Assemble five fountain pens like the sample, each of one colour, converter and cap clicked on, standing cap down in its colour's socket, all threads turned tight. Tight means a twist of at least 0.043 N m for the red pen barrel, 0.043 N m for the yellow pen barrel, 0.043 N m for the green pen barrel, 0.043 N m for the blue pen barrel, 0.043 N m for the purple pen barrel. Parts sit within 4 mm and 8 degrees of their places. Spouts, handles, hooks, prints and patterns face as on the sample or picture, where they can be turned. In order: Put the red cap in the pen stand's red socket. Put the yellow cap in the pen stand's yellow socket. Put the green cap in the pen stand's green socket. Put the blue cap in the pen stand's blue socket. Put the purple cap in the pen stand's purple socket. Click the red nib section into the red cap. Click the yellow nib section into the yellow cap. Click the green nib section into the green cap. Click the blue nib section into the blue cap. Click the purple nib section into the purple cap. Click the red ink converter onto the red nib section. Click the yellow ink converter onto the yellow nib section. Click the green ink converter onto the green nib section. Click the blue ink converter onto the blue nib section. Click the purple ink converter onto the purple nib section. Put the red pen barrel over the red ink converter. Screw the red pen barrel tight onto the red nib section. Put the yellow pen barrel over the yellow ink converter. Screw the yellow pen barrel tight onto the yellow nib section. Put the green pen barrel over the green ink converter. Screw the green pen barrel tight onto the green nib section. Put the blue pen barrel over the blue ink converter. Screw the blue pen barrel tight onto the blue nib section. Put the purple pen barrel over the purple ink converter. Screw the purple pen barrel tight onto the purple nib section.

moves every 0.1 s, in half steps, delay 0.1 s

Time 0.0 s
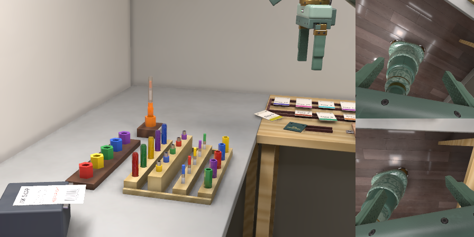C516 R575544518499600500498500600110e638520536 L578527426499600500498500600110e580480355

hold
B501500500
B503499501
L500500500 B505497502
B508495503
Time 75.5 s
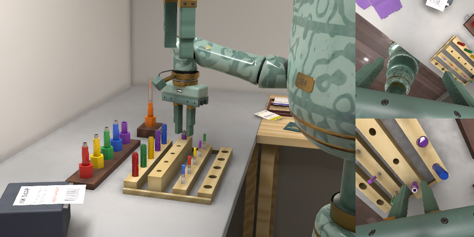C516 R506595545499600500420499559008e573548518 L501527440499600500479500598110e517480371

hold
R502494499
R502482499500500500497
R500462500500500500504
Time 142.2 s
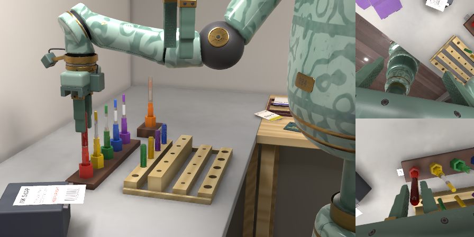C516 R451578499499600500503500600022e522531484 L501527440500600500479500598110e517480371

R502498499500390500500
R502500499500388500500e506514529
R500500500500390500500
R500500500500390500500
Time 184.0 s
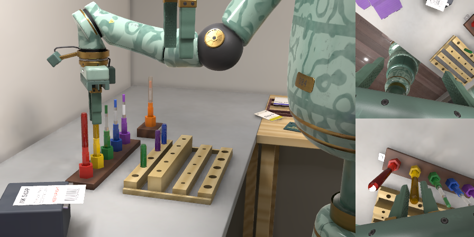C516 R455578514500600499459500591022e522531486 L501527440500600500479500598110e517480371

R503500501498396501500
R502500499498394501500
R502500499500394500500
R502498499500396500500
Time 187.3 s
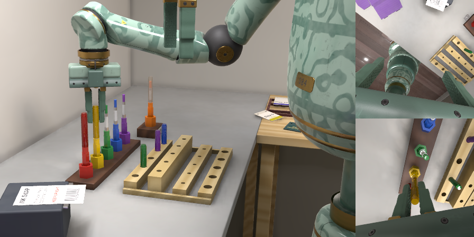C516 R455578514499600500597501523013e527535524 L501527440499600500479500598110e517480371

hold
R500500500500508500496
R500500500500524500500
R502500499500550500500
R502500499500578500500
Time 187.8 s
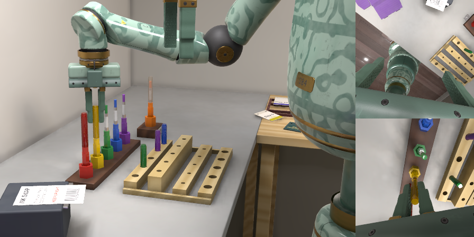C516 R455578514499600499599501511013e527536522 L501527440499600500479500598110e517480371

R502502499500598500500
R502502499500604500500
R502502499500604500500
R500504500500604500500
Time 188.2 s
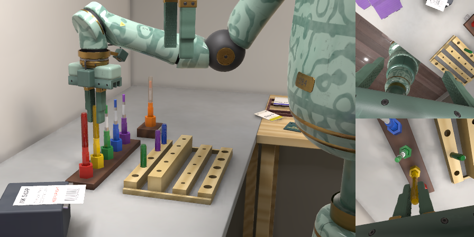C516 R456578514499600499582500443013e527538512 L501527440499600500479500598110e517480371

R500504500501604497500
R500504500502604499500
R502506499500604500500
R502506499500604500500
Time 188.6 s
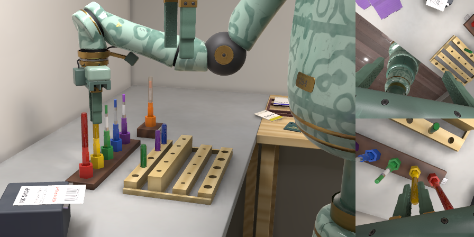C516 R455578514500600500528500404013e526537504 L501527440499600500479500598110e517480371

R500506500500604500500
R500508500501604497500e491490466
R500508500501606497500e492490470
R500508500500606500500e493490469
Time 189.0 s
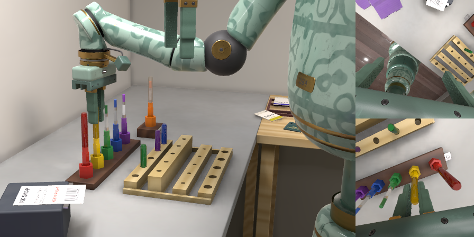C516 R455578514499600499453499412013e525535495 L502527440499600500479500598110e517480371

R500508500500604500500e494490471
R500508500500604500500e492488475
R500508500499604498500e493488476
R500508500499604498500e492488479
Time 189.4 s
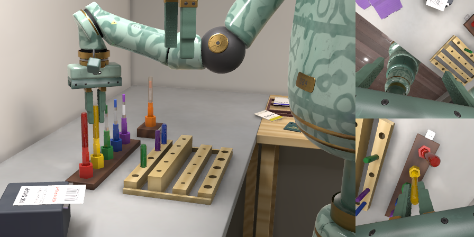C516 R455578514499600500402499480013e523532488 L502527440499600500479500598110e517480371

R500508500499604498500e493490481
R500506500500604500500e494490482
R500506500500606500500
R501506502499606498500
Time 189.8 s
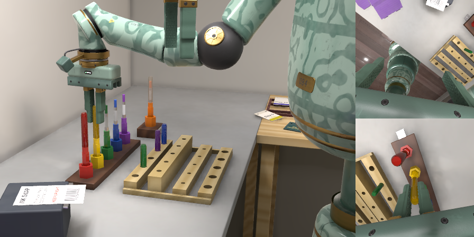C516 R455578514499600500416499554013e521530484 L501527440499600500479500598110e517480371

R501506502499604498500
R501506502499604498500
R501506502500604500500e500500500
R501506502500604500500e505508509
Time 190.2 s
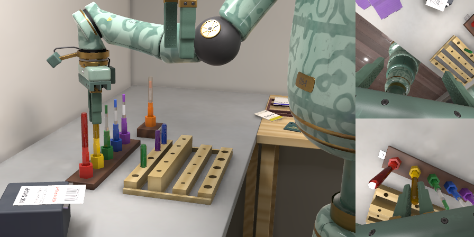C516 R455578514499600499479500598013e520528481 L501527440499600500479500598110e517480371

R501506502499598498500
R501506502499582498500
R501506502502556499500
R502506499500526500500
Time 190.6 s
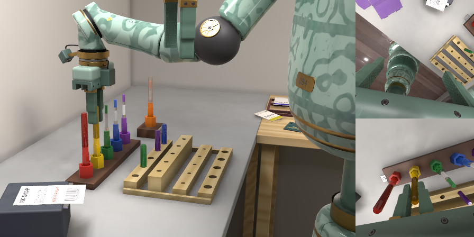C516 R455578514499600499538501592013e520527481 L501527440499600500479500598110e517480371

hold
R501506502
hold
R500506500500500500510
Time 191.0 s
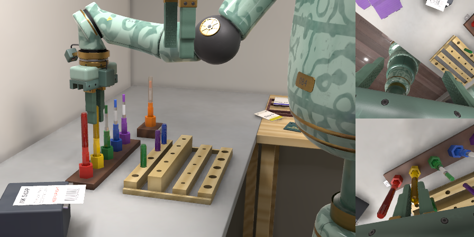C516 R455578514499600499549501587013e520527481 L501527440499600500479500598110e517480371

R500506500500500500509
R501502502500498500500
R501498502
R500496500500490500500
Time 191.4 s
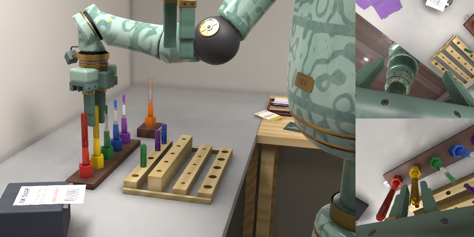C516 R455579514499600499549501587022e520527481 L501527440500600500479500598110e517480371

R500492500500476500500e503508510
R500492500500452500500e510520524
R500496500500422500500e512520528
R500498500500402500500
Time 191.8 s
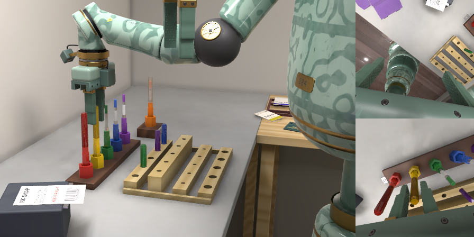C516 R455578514500600500524500597022e521530485 L501527440500600500479500598110e517480371

R502498499498396501500
R502500499498396501500e510514522
R500500500500394500500
R501500502500394500500
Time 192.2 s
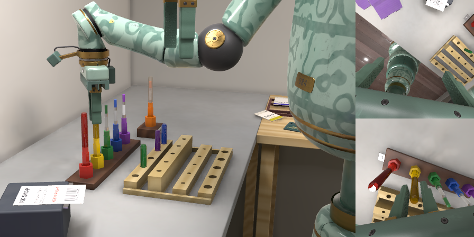C516 R455578514500600500450500587022e523533489 L501527440499600500479500598110e517480371

R502498499498396501500
R502498499498396501500
R502500499500396500500
R500500500500394500500
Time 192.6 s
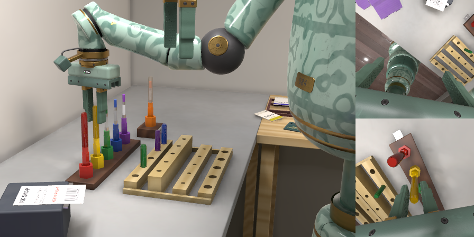C516 R455578514500600499407500536022e524534492 L501527440500600500479500598110e517480371

R502500499498394501500
R503500501498396501500e511512538
R503498501499396503500
R503498501498396501500
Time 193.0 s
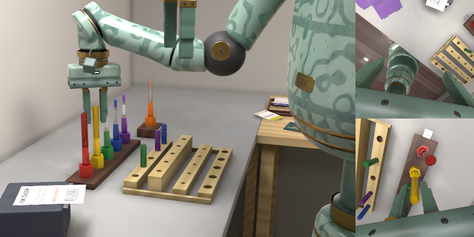C516 R455578514500600500413500451022e526537501 L501527440500600500479500598110e517480371

R500498500498396501500e506504545
R500500500500396500500
R501500502500394500500
R501500502498394501500
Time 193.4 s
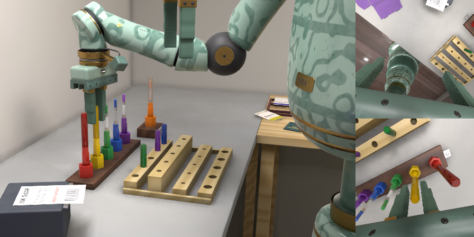C516 R455578514500600500472500404022e527537511 L501527440499600500479500598110e517480371

R501500502498396501500e503496549
R500498500498396501500
R500498500498396501500
R502498499498396501500e501498518
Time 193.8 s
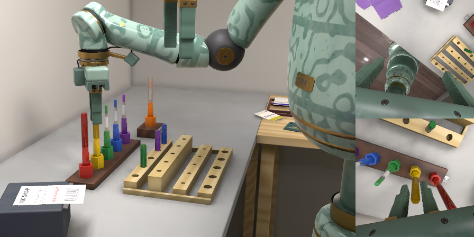C516 R455578514499600500548500412022e527536520 L501527440499600500479500598110e517480371

R501498502500396500500e500500500
R500500500500396500500e500500496
R500500500500396500500e499500498
R500500500500404500500e500502496
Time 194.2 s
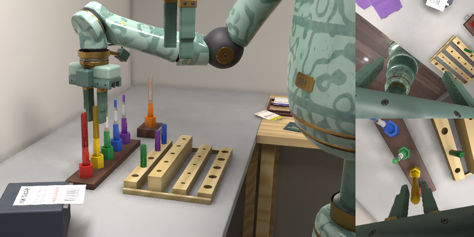C516 R455578514500600500592500462022e527536520 L501527440499600500479500598110e517480371

R500498500500418500500
R501498497498442501500
R500498500500474500500
R501500502500494500500
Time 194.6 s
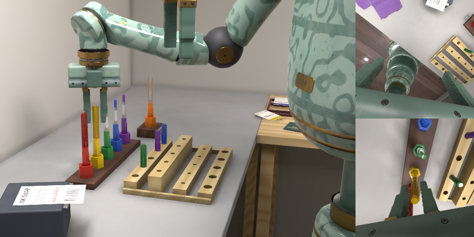C516 R455578514499600499597501523022e527536522 L501527440499600500479500598110e517480371

hold
hold
R502498499500500500488
hold
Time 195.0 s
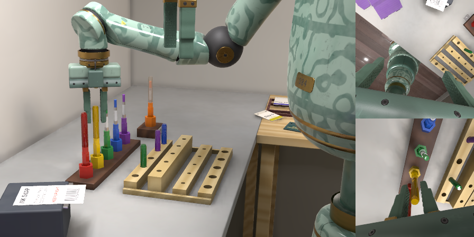C516 R455578514499600500597501523022e527536522 L501527440499600500479500598110e517480371

hold
R500500500500500500496
R500500500500510500500
R502500499500524500496
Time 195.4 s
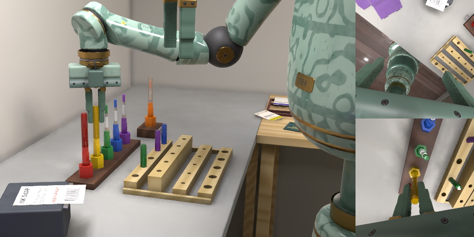C516 R455578514499600500597501523013e527536522 L501527440499600500479500598110e517480371

R502500499500548500504
R502500499500578500500
R502502499500598500500
R502502499500604500500
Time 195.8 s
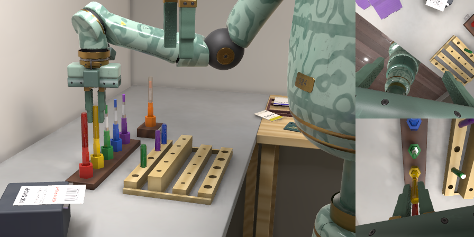C516 R455578514499600499598501479013e527537516 L501527440500600500479500598110e517480371

R500502500500604500500
R500504500499604498500
R500504500499604498500
R502504499502606499500
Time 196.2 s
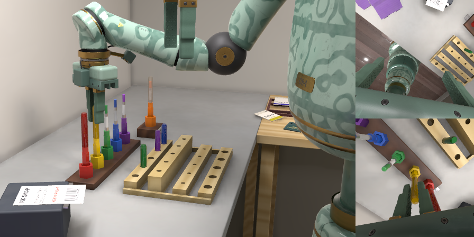C516 R455578514499600499563500422013e527538508 L501527440499600500479500598110e517480371

R502506499502606499500
R502506499500604500500
R500506500500604500500
R500506500501604497500
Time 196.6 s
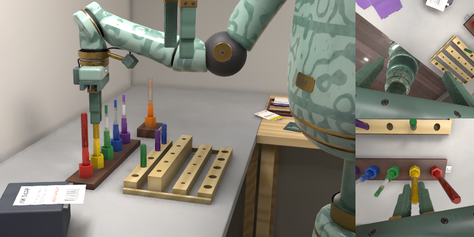C516 R456578514499600499489499401013e526536498 L501527440499600500479500598110e517480371

R500508500501604497500e493490472
R500508500500604500500e495490475
R500506500500604500500e495490475
R500508500499604498500
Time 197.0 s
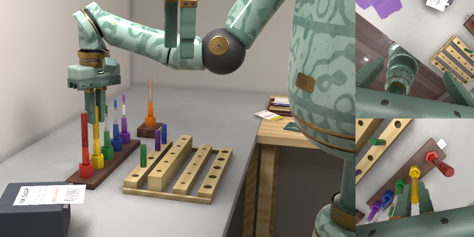C516 R455578514499600500417499444013e523533489 L502527440499600500479500598110e517480371

R500508500499606498500
R500506500500606500500
R500506500500604500500
R500506500499604498500
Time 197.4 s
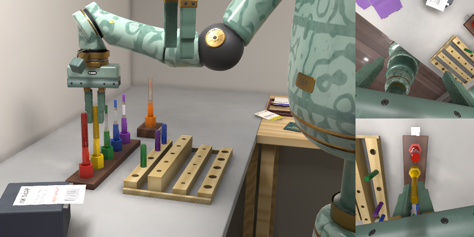C516 R455578514499600500402499519013e522530484 L501527440499600500479500598110e517480371

R501506502499604498500
R501506502500604500500e496494493
R501506502500606500500
R501506502499606498500
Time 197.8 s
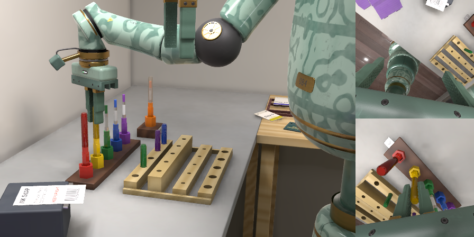C516 R455578514499600500443500582013e521528482 L501527440499600500479500598110e517480371

R501506502499604498500e501504506
R501506502499604498500
R501506502500596500500
R501506502500582500500
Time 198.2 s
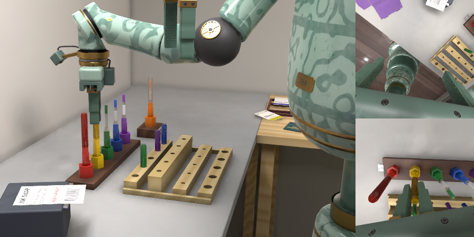C516 R455578514499600499517501599013e520528481 L501527440499600500479500598110e517480371

R501506502500558500500
R501504502500528500500
hold
hold
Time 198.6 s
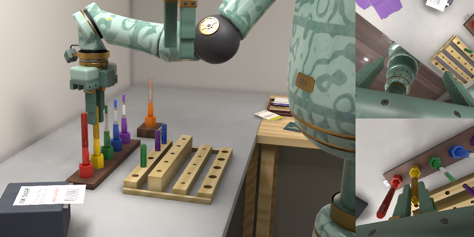C516 R455578514499600500549501587013e520527480 L501527440499600500479500598110e517480371

R501502502500486500500e507514519
R501502502500474500500e512520528
R501502502500478500500
hold
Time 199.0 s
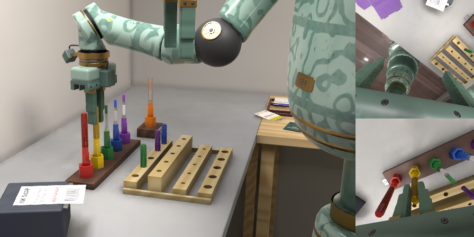C516 R455578514499600499539501592013e521529483 L501527440499600500479500598110e517480371

hold
R500502500500498500515
hold
hold
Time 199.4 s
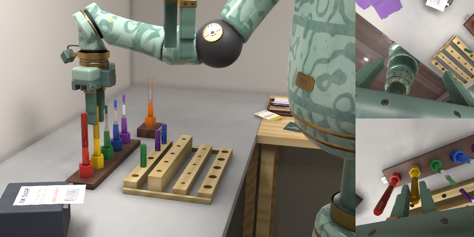C516 R455579514499600500537501593028e521529483 L501527440500600500479500598110e517480371

hold
hold
R498498501e504510514
Re508516525
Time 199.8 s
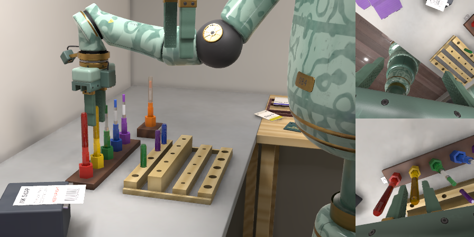C516 R455579514499600499537501593028e521529483 L501527440499600500479500598110e517480371

R501498502e510516529
R503488501500496500500e505510520
R502474499500488500500
R500448500500452500500
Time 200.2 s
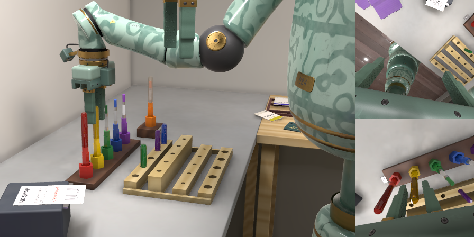C516 R455577514499600500535500594028e523532488 L501527440500600500479500598110e517480371

R503430498500414500500e488492500
R530444492500394500500e510502485
R561472485500390500500
R582512482499390498500e566536475
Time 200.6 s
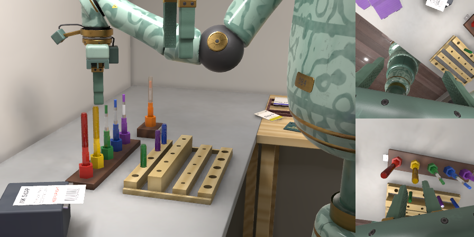C516 R461565513499600500464499593028e526533486 L501527440500600500479500598110e517480371

R588546481499390498500e594558519
R586570480500388500500e612566557
R580580483500388500500e612554569
R557588487501388497500e586532552
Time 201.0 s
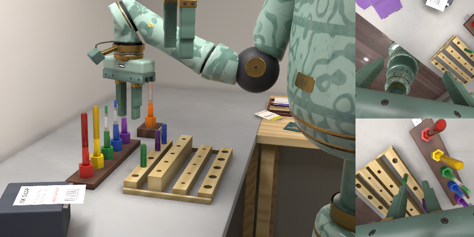C516 R477576509498600500412499547028e541543490 L501527440500600500479500598110e517480371

R533590492499390498500e553516534
R511580496499390498500e530508519
R504566500500392500500
R503546501498412501500
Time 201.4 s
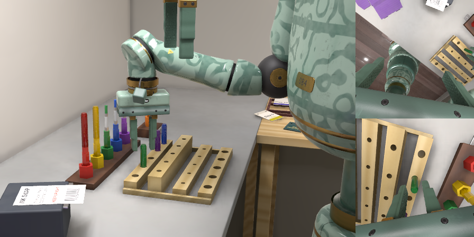C516 R482595508500600500409500458028e555548500 L501527440500600500479500598110e517480371

R503528501498436501500
R500514500501464502500
R500504500501486502500
hold
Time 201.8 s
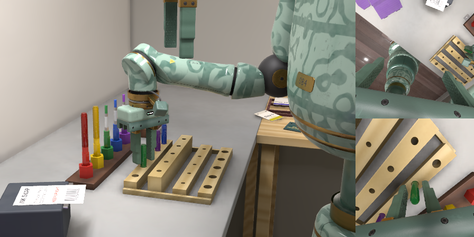C516 R483599508499600500427500432028e556548503 L501527440499600500479500598110e517480371

hold
R501500502500502500481
hold
hold
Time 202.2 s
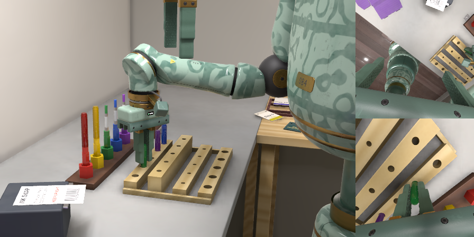C516 R483599508499600500427500432013e556548503 L501527440499600500479500598110e517480371

hold
R500498500500500500496
R500492500500496500504
R502482499500486500500
R500468500500452500500
R499456503499414498500e491494584
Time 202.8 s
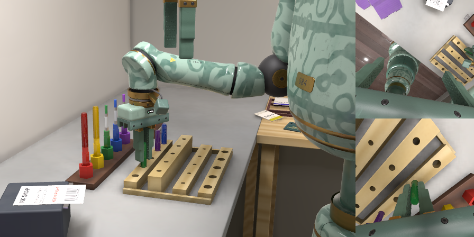C516 R483597508499600500433500426013e556548507 L501527440500600500479500598110e517480371

R495442508499394498500e479484610
R488432514497390499500
R476428523497390499500e452466593
R467430531499388498500e447464571
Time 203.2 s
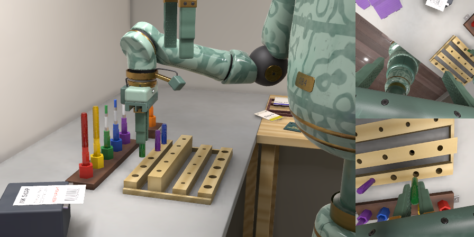C516 R481584510499600500503500400013e549543529 L501527440499600500479500598110e517480371

R460434538499388498500e443462557
R454438541499390498500e445460549
R453442542500390500500e450462537
R453448542500390500500e453464527
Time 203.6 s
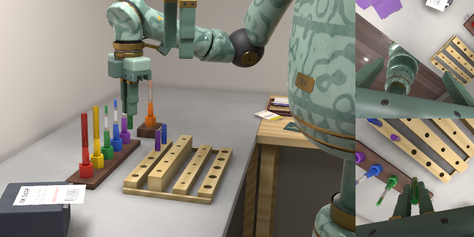C516 R473572516500600500568500427013e540537538 L501527440499600500479500598110e517480371

R458456539500390500500e461468521
R462464534498390501500e467470515
R468474528498388501500e473470521
R475482524500392500500e477470525
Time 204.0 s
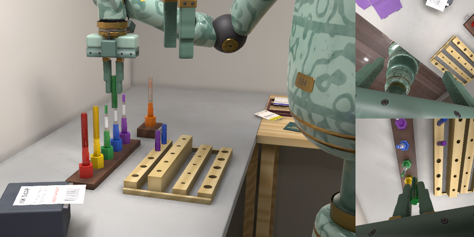C516 R463562525500600500600500510013e530528544 L501527440499600500479500598110e517480371

R483494515500410500500e486480515
R489500509501434502500e493492504
R496502505501462502500e499500498
hold
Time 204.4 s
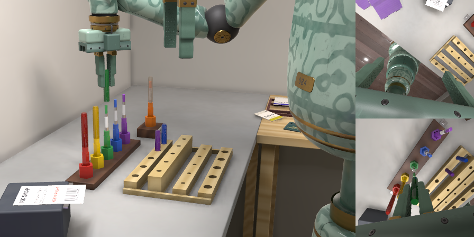C516 R459561528499600500577500564013e528525546 L501527440499600500479500598110e517480371

hold
hold
R501506497499500498500
R501512497
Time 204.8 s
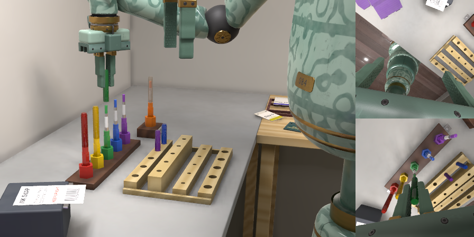C516 R459561528499600500575500566013e528525546 L501527440500600500479500598110e517480371

R501518497
R500520500
R500528500
R502536499
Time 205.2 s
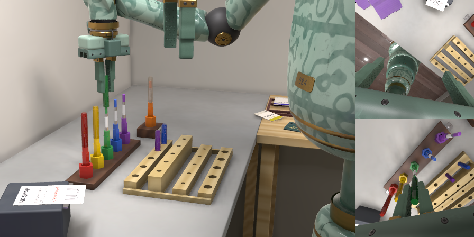C516 R459564528500600500575500566013e528527544 L501527440500600500479500598110e517480371

R503540501
R501538502
R500530500
R500522500
